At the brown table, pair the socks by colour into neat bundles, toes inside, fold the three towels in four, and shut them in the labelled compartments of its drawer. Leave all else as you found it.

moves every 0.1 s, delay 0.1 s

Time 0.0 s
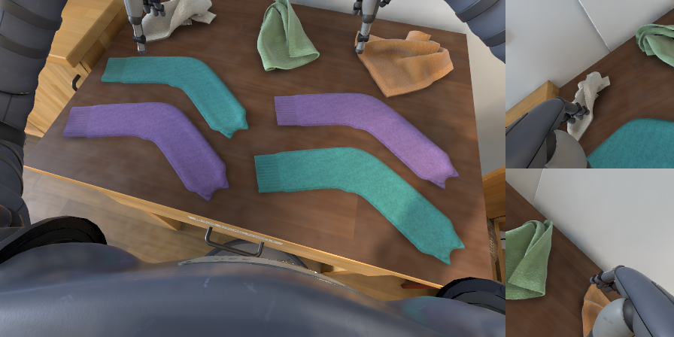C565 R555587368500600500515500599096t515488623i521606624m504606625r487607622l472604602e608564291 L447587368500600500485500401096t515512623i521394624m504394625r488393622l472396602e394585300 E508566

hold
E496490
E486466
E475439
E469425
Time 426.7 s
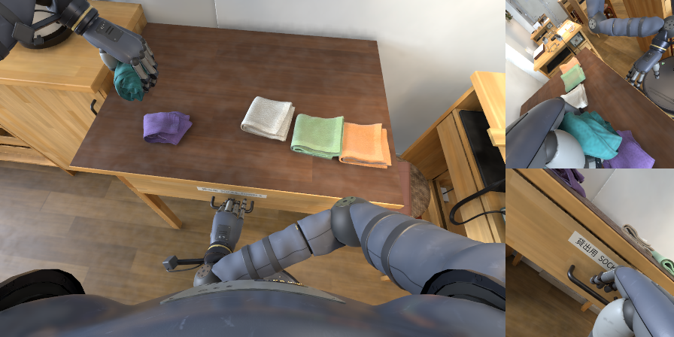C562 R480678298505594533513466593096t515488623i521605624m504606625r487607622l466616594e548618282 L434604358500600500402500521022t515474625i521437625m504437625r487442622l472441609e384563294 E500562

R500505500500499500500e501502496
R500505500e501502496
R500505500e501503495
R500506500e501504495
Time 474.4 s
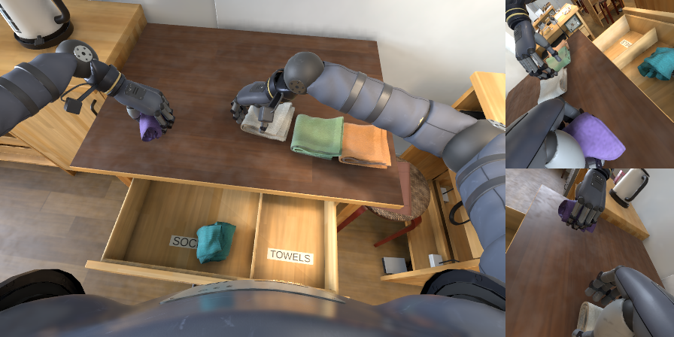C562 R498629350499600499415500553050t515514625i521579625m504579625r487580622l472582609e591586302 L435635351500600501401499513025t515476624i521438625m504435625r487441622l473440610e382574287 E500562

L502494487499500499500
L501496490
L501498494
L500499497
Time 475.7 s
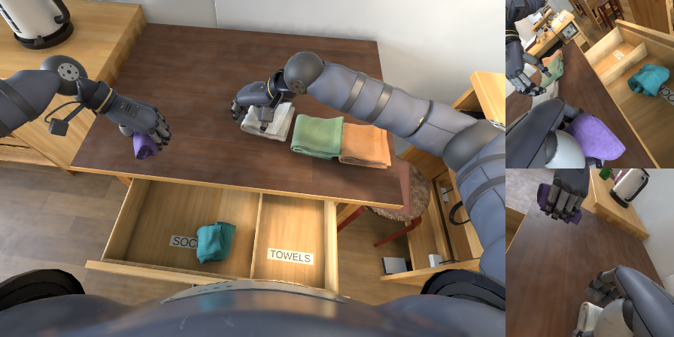C562 R498629350499600499415500553050t515514625i521579625m504579625r487580622l472582609e591586302 L436633334500600500401500513025t515476624i521438625m504435625r487441622l473440610e373572276 E500562

L500501469e488490480
L500501469e489488481
L501502469
L501503469500501500500
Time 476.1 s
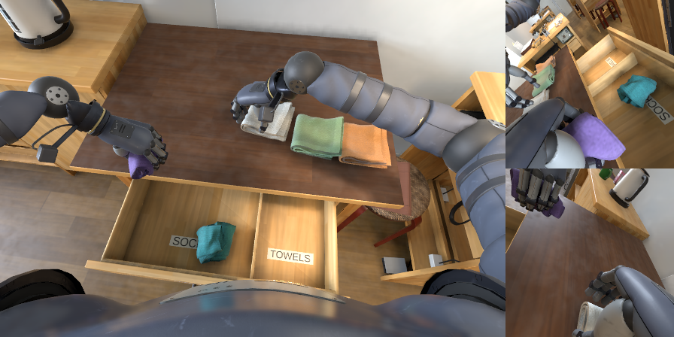C562 R498629350499600499415500553050t515514625i521579625m504579625r487580622l472582609e591586302 L436633320500600500401500512025t515476624i521438625m504435625r487441622l473440610e368567266 E500562

L500505470
L500508470
L500510471
L500512472
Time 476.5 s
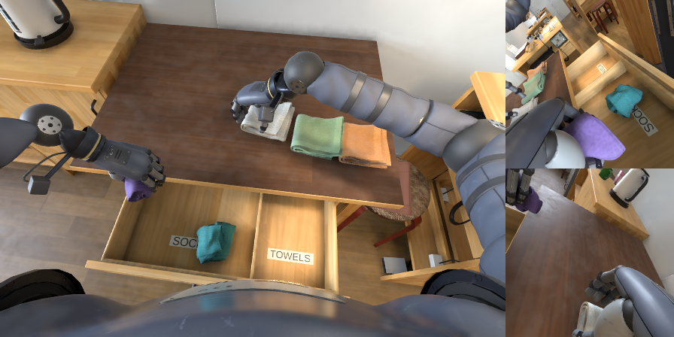C562 R498628350499600499415500553050t515514625i521579625m504579625r487580622l472582609e591586302 L436636307500600500401500513025t515476624i521438625m504435625r487441622l473440610e364564258 E500562

L500515473
L500518475
L501522480
L500526485
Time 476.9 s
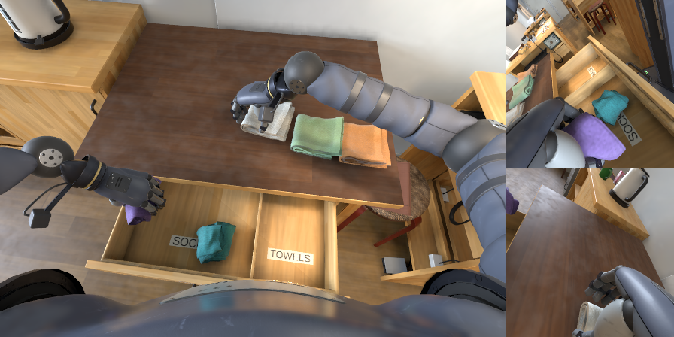C562 R498628350499600499415500553050t515514625i521579625m504579625r487580622l472582609e591586302 L436643295500600500401500513025t515476624i521438625m504435625r487441622l473440610e362562252 E500562

L500528489
L500529492
L501530494
L500531496
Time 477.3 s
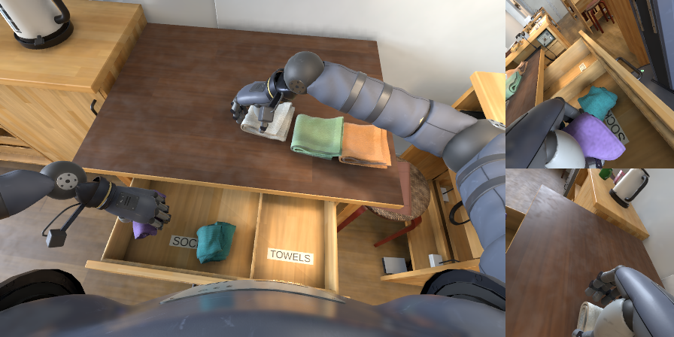C562 R498628350499600499415500553050t515514625i521579625m504579625r487580622l472582609e591586302 L436656291500600500401500513025t515476624i521438625m504435625r487441622l473440610e363566252 E500562

L500530499
L500530500
L500527499e506513509
L500523500
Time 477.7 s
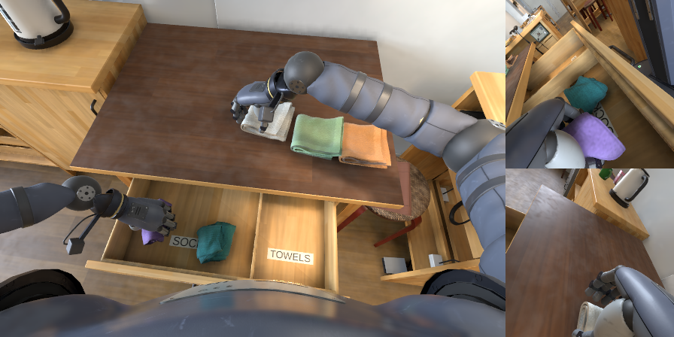C562 R498628350499600499415500553050t515514625i521579625m504579625r487580622l472582609e591586302 L436670290500600500401500513025t515476624i521438625m504435625r487441622l473440610e366573255 E500562

L500519501
L501516499
L500512500
L500509500
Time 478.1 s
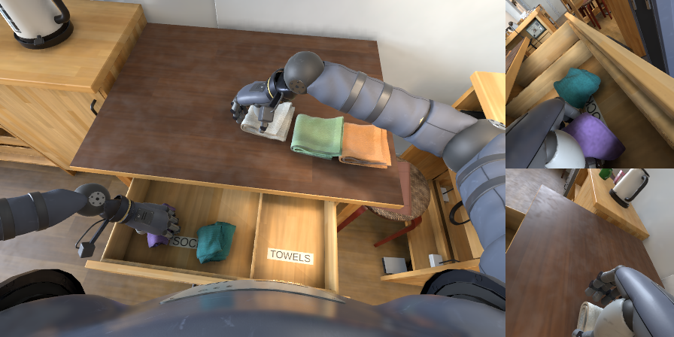C562 R498628350499600499415500553050t515514625i521579625m504579625r487580622l472582609e591586302 L436678290500600500401500513025t515476624i521438625m504435625r487441622l473440610e368578257 E500562

L500506500
L500505500
hold
hold
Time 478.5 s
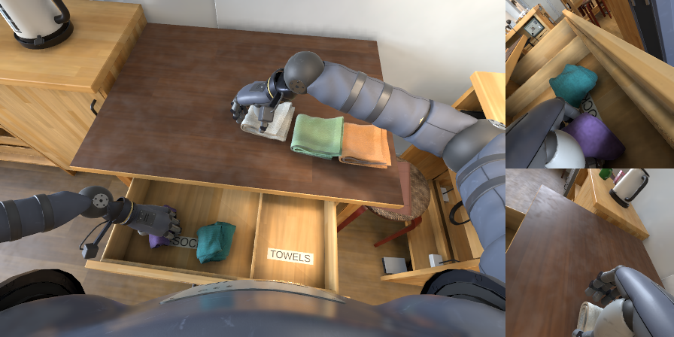C562 R498628350499600499415500553050t515514625i521579625m504579625r487580622l472582609e591586302 L436681290500600500401500513025t515476624i521438625m504435625r487441621l473440610e369580258 E500562

hold
Lt500504501i500496501m500496501r500496501l499495500
Lt500519501i500476501m500482502r499478503l496476500
Lt500535497i500459497m500461498r500457499l498457493
Lt500536494i500459494m500461496r501458496l498459488
Lt500523494i500473493r501472494l502478490
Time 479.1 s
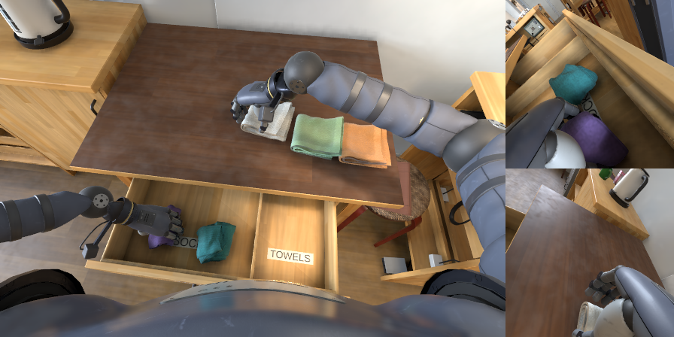C562 R498628350499600499415500553050t515514625i521579625m504579625r487580622l472582609e591586302 L436681290500600500401500513066t515495625i521413627m504415627r486417624l469414609e369580258 E500562

Lt500513495i500487495m500485495r501486495l503492494
Lr500491496l502495496
Lm500496498
Lr500497499l500497498
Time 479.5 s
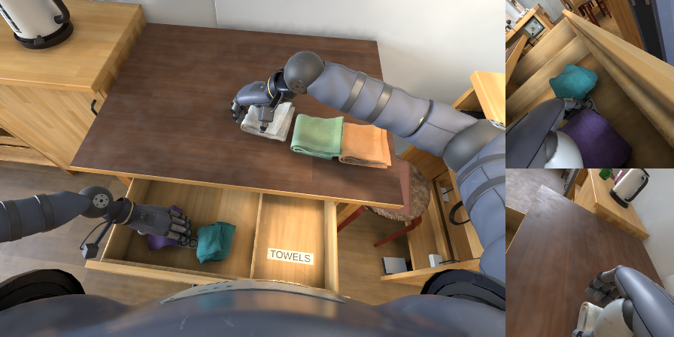C562 R498628350499600499415500553050t515514625i521579625m504579625r487580622l472582609e591586302 L436681290500600500401500513096t516521618i521386619m504386620r488387617l472390598e369580258 E500562

hold
hold
hold
hold
hold
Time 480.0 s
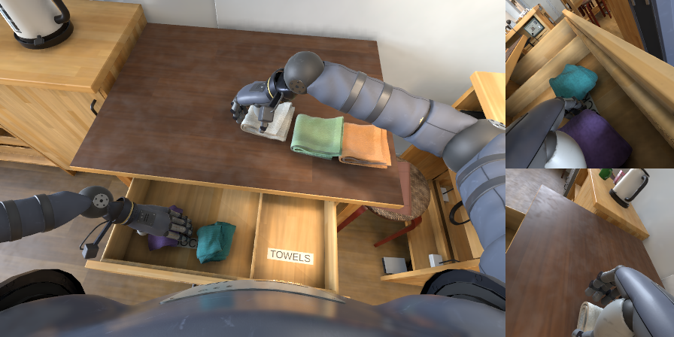C562 R498628350499600499415500553050t515514625i521579625m504579625r487580622l472582609e591586302 L436681290500600500401500513096t515521618i521385619m504385620r488384616l472387596e369580258 E500562

hold
hold
hold
L500501500
hold
L500500500
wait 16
L500493500
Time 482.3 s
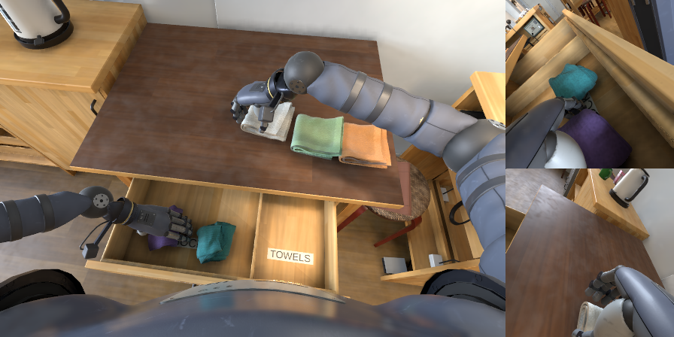C562 R498628350499600499415500553050t515514625i521579625m504579625r487580622l472582609e591586302 L436681290500600500401500513096t515522618i521385619m504385620r488384616l472387596e369580258 E500562

L500485500
L500476500
L500470499
L500468499
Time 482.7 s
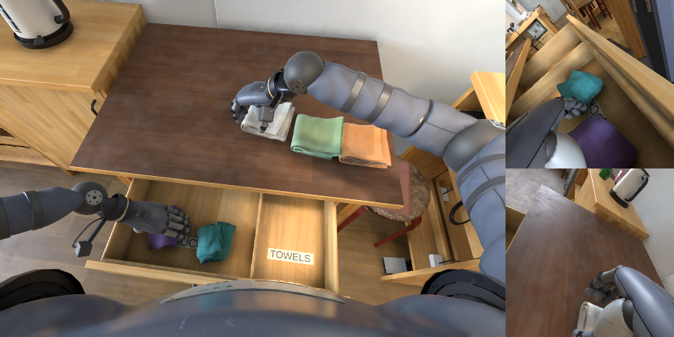C562 R498628350499600499415500553050t515514625i521579625m504579625r487580622l472582609e591586302 L436673290500600500401500513096t515522618i521385619m504385620r488384616l472387596e367576257 E500562

L500467500
L500467500500499500500
L498468499
L495469496500498500500
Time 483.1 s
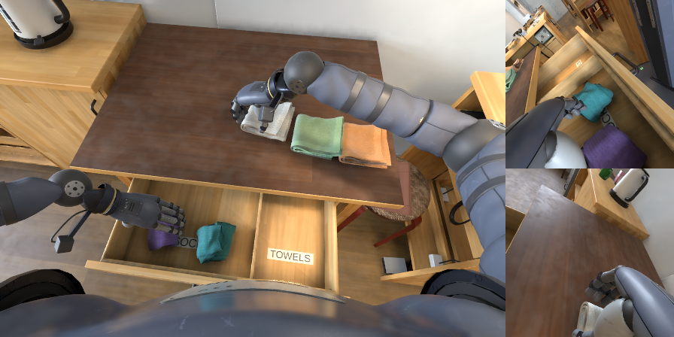C562 R498628350499600499415500553050t515514625i521579625m504579625r487580622l472582609e591586302 L436658290500600500401500513096t515522618i521385619m504385620r488384616l472387596e364568253 E500562

L493469494499497500500
L489470493499496500500
L486472491500494500500
L482476489500493500500
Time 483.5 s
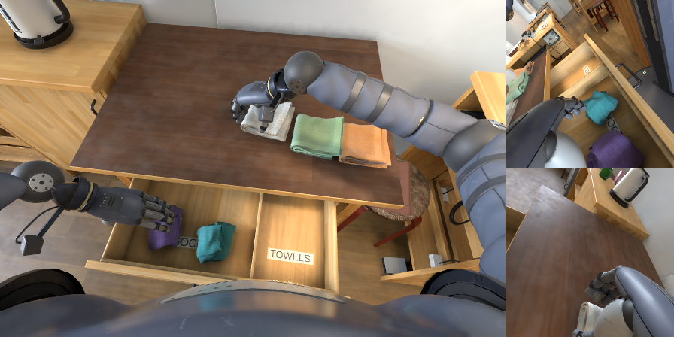C562 R498628350499600499415500553050t515514625i521579625m504579625r487580622l472582609e591586302 L432645287500600500400500507096t515522618i521385619m504385620r488384616l472387596e361557246 E500562

L479480488500492500500
L475485487500491500500
L473489487500491500500
L475492489500491500500e505478476
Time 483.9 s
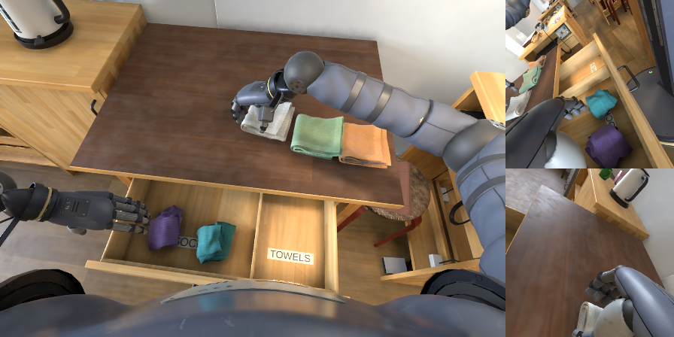C562 R498628350499600499415500553050t515514625i521579625m504579625r487580622l472582609e591586302 L422636282500600500400500494096t515522618i521385619m504385620r488384616l472387596e361542234 E500562

L478495491500492500500
L482497493500494500500
L488499495499496500500
L494500497
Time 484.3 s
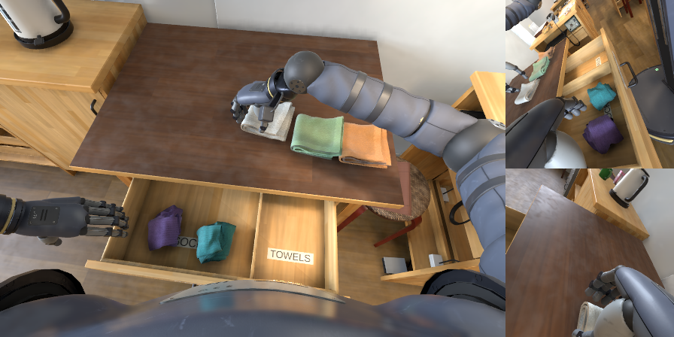C562 R498628350499600499415500553050t515514625i521579625m504579625r487580622l472582609e591586302 L413634278500600500401500483096t515522618i521385619m504385620r488384616l472387596e363534225 E500562

hold
L500500500500500500500
hold
R500500501500500499500t500504500i500496500m500496500r500496500l500496500
R499500505499499498500t500507499m500498500
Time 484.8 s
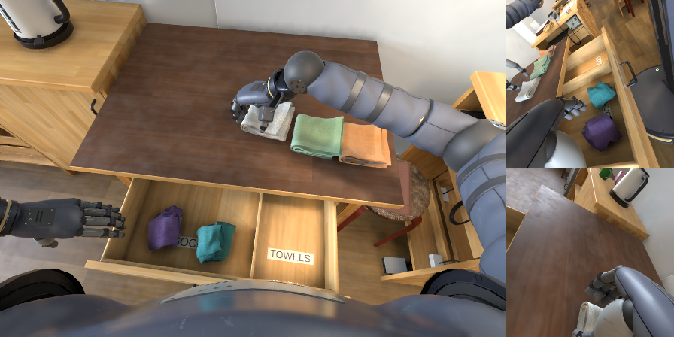C562 R498628350499600499415500553050t515514625i521579625m504579625r487580622l472582609e591586302 L412634278500600500402500482096t515522618i521385619m504385620r488384616l472387596e363533224 E500562

R497501510499497497500t500502500m500497500
R496502516498496495500t500507499i500496500m500497500
R495503520497495494500t500499500i499500500m500499500
R496504521497494494500i500501500
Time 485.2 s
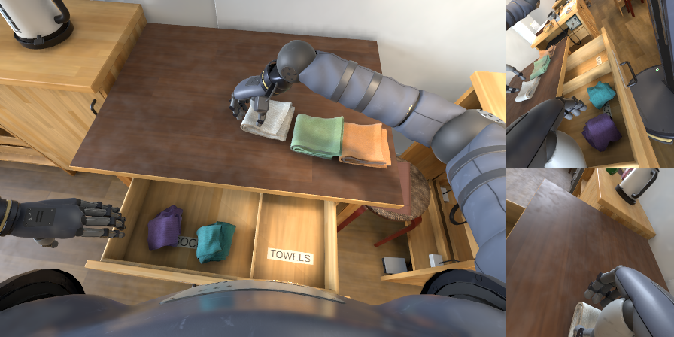C562 R497629355506600496413507549039t515521624i521574625m504575625r487576622l472578609e586584305 L412634278500600500402500482096t515522618i521385619m504385620r488384616l472387596e363533224 E500562

R497505522498494494500
R498506521499495495500
R498508520499495495500
R500509520498495496500
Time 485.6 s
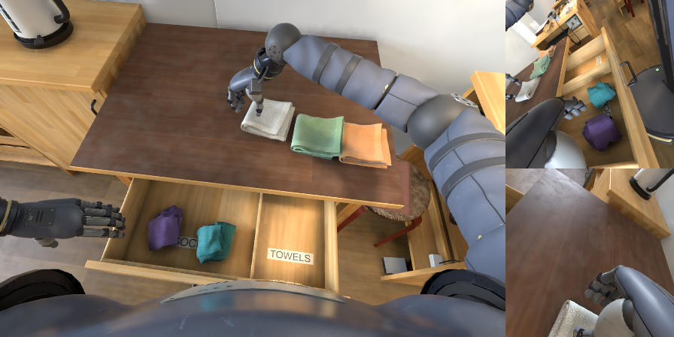C562 R496632364515599493410516541043t515518624i521576625m504576625r487576622l472578609e576581311 L412634278500600500402500482096t515522618i521385619m504385620r488384616l472387596e363533224 E500562

R501509520499496496500
R503510516499497497500
R504510512499498498500
R504508509
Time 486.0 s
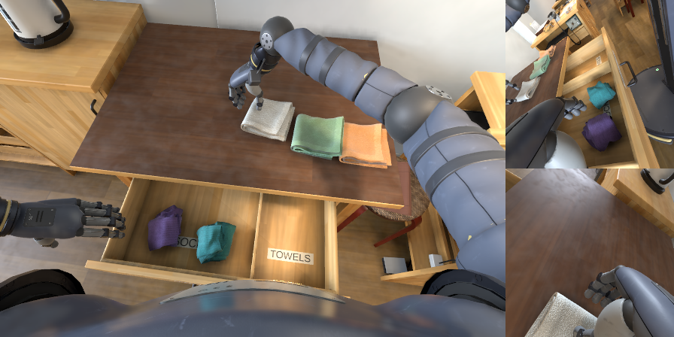C562 R498636372520598492409522535043t515518624i521576625m504576625r487576622l472578609e566579313 L412634278500600500402500482096t515522618i521385619m504385620r488384616l472387596e363533224 E500562

R503505506 L500500500
R502503503
hold
hold
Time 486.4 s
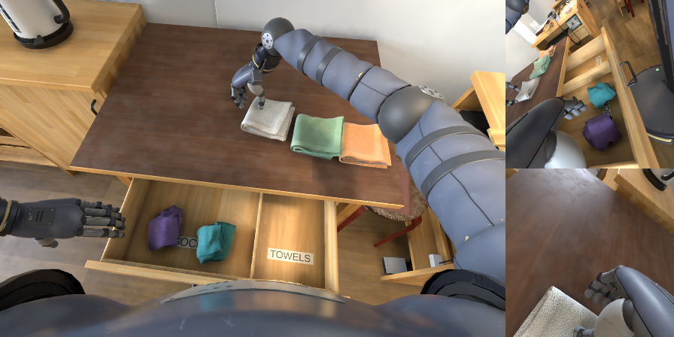C562 R499638374521597492409522535043t515518624i521576625m504576625r487576622l472578609e563579314 L412634278500600500402500482096t515522618i521385619m504385620r488384616l472387596e363533224 E500562

R500500499500499499500
hold
R500499500500500500500
hold
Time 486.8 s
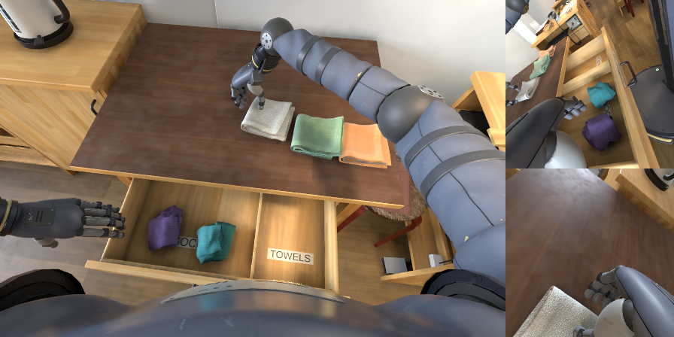C562 R499638374521597492409523534043t515518624i521576625m504576625r487576622l472578609e563579314 L412634278500600500402500482096t515522618i521385619m504385620r488384616l472387596e363533224 E500562

hold
R500502500
R500504500
R500506500
R500507500
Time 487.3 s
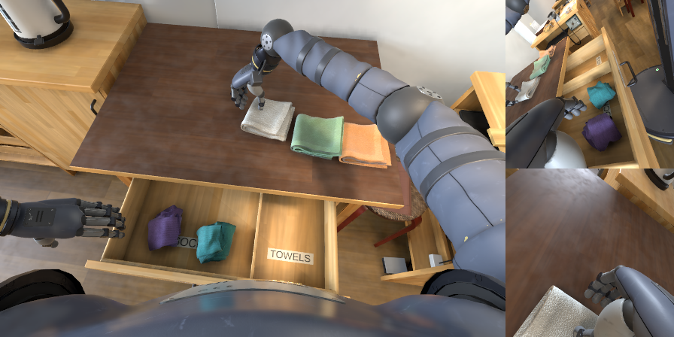C562 R499639374521597492409523534043t515518624i521576625m504576625r487576622l472578609e563580313 L412634278500600500402500482096t515522618i521385619m504385620r488384616l472387596e363533224 E500562

R500508500
R500508500
R500507500
R500505500
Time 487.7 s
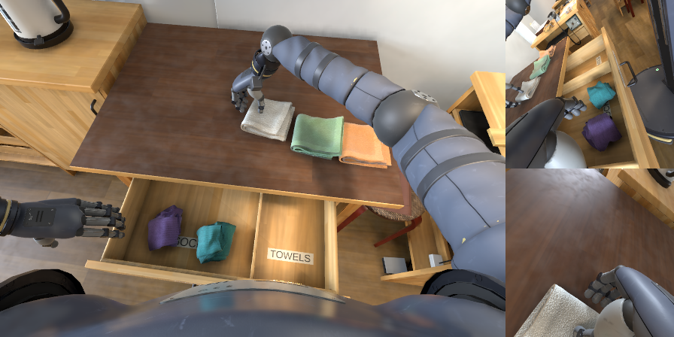C562 R499643374521597492409523534043t515518624i521576625m504576625r487576622l472578609e562581313 L412634278500600500402500482096t515522618i521385619m504385620r488384616l472387596e363533224 E500562

R500504500
R500503500
hold
hold
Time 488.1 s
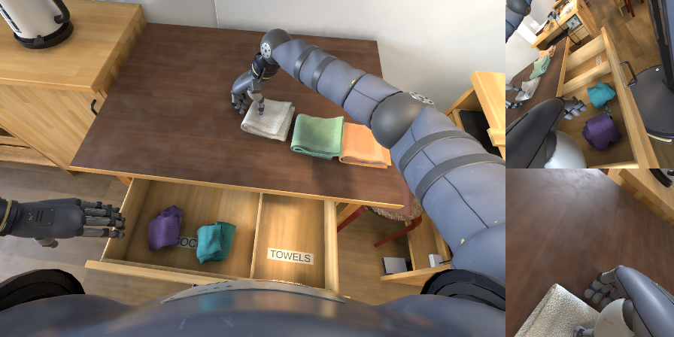C562 R498644375521597492409523534043t515518624i521576625m504576625r487576622l472578609e561582313 L412634278500600500402500482096t515522618i521385619m504385620r488384616l472387596e363533224 E500562

R501501499t500504500i500496500m500496500r500495500l500496500
R502501499500500499500i500495500m500495500l500495500
R503501499500500498500t500504500i500495500m500495500r500494500l500495500
R503501499499500498500t500504500i500495500m500495500r500494500l500495500
R503501499499500498500i500495500m500495500r500494500l500495500
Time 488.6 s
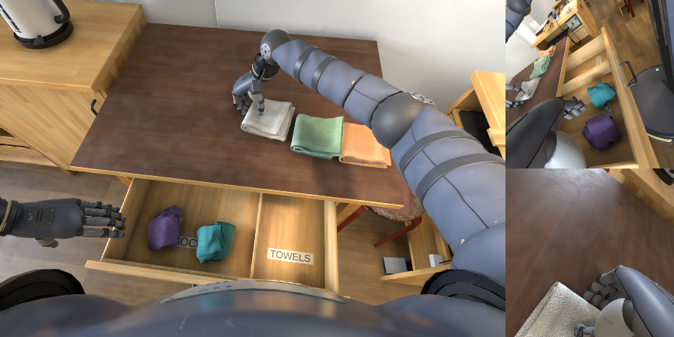C562 R499645374523597492409525534033t515522624i521570625m504570625r487570622l472573609e561582313 L412634278500600500402500482096t515522618i521385619m504385620r488384616l472387596e363533224 E500562

R502500499499500496500t500503500i500495500m500495500r500494500l500495500
R502500499498500495500t500503500i500495500m500495500r500494500l500495500
R503501499498500495500t500504500i500495500m500495500r500494500l500495500
R502501499498500494500t500504500i500495500m500495500r500494500l500495500
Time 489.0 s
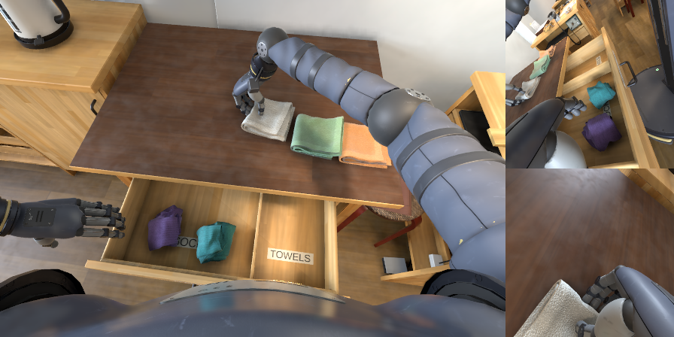C562 R501645374529595489411531533024t515525624i521564626m504564625r487562622l472566609e559580313 L412634278500600500402500482096t515522618i521385619m504385620r488384616l472387596e363533224 E500562

R502501499497500492500t500504500i500494500m500495500r500494500l500494500
R502501500497500491500t500505500i500494500m500494500r500494499l500494500
R501501500497500491500t500506500i500493500m500494500r500494499l501494500
Rt500507499i500492499m500493499r500494500l501494500
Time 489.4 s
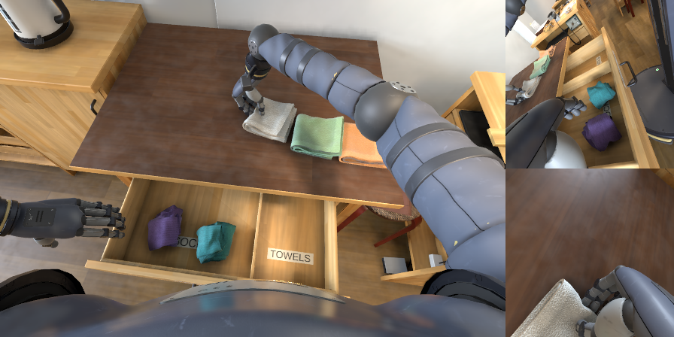C562 R502645373540590485416543532017t515527625i521560626m504559626r487555622l472559609e553578314 L412634278500600500402500482096t515522618i521385619m504385620r488384616l472387596e363533224 E500562

R501500499499500498500t500503499i500491499m500493499r500495500l500494500
Ri500491498m500493499r500495500l500495500
Ri500490497m500493499l500495500
Rt501506499i499494498m500495499
